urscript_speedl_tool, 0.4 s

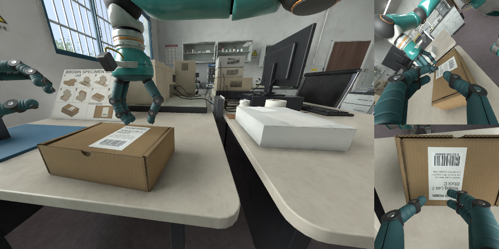R -119 81 302, 1 100 1, -99 1 14, 40, tips 0 -29 145, 12 28 147, -12 28 147. L -293 19 245, 98 21 7, -11 75 -65, 24, tips 0 21 146, 12 -20 146, -12 -20 146. Base. Head 7 18. Camera 188, 0 31 95, 100 0 0

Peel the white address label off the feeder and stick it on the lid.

speedl(in_tool([0.066, 0.044, 0.051, -0.01, 0.00, 0.11]), a=5) # right
rq_move(174) # right
set_thumb([0.000, 0.000, 0.000]) # right
set_index([0.000, 0.000, 0.000]) # right
set_middle([0.000, 0.000, 0.000]) # right
speedl(in_tool([-0.023, 0.004, -0.125, 0.15, 0.04, 0.70]), a=5) # left
rq_move(205) # left
set_thumb([0.000, 0.000, 0.000]) # left
set_index([0.000, 0.000, 0.000]) # left
set_middle([0.000, 0.000, 0.000]) # left
set_base([0.000, 0.000, 0.000])
set_head([0.00, 0.00])
